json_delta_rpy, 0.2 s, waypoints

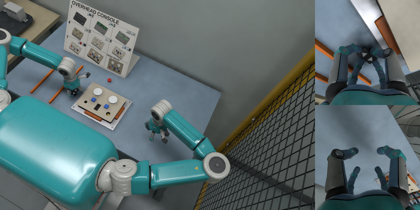R 334 -275 110, 0 0 -100, 1 100 0, 59, tips 0 -36 123, 37 0 123, 0 36 123, -36 0 123. L 368 226 9, 0 1 -100, 15 -99 -1, 21, tips 0 17 122, 26 0 123, 0 -18 123, -26 0 123. Base. Camera -126 -381 1166, 49 14 -86, 45 -88 12

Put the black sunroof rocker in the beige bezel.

{"right": {"thumb": {"thumb_x": 0.0, "thumb_y": -0.1, "thumb_z": 0.0}, "index": {"index_x": 0.1, "index_y": 0.0, "index_z": -0.1}, "middle": {"middle_x": 0.0, "middle_y": 0.3, "middle_z": 0.1}, "ring": {"ring_x": 0.2, "ring_y": 0.0, "ring_z": -0.3}}, "left": {"position": {"x": 0.7, "y": 0.0, "z": 15.7}, "grip": 0.05, "thumb": {"thumb_x": 0.0, "thumb_y": -12.1, "thumb_z": -6.5}, "index": {"index_x": -20.3, "index_y": 0.0, "index_z": -8.6}, "middle": {"middle_x": 0.0, "middle_y": 19.7, "middle_z": -10.8}, "ring": {"ring_x": 19.4, "ring_y": 0.0, "ring_z": -8.2}}}
